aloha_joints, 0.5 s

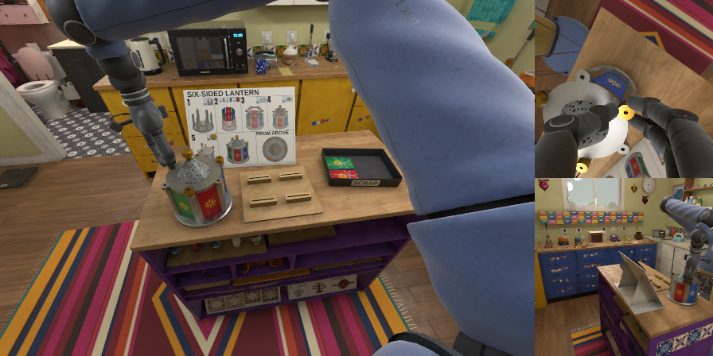R joints 118 0 -105 91 -81 32 151, 674 185 168, -7 -9 -99, 88 46 -11, 12, tips 0 -19 176, 15 13 176, -15 19 178. Torso joints 573. Camera 137 -16 554, 72 -13 -68, -18 -98 0
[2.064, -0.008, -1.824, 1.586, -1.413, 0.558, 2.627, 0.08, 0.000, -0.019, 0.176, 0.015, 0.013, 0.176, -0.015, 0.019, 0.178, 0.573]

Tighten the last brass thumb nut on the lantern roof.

[2.134, -0.017, -1.883, 1.599, -1.342, 0.618, 2.645, 0.10, 0.000, -0.021, 0.176, 0.015, 0.015, 0.177, -0.015, 0.020, 0.178, 0.573]
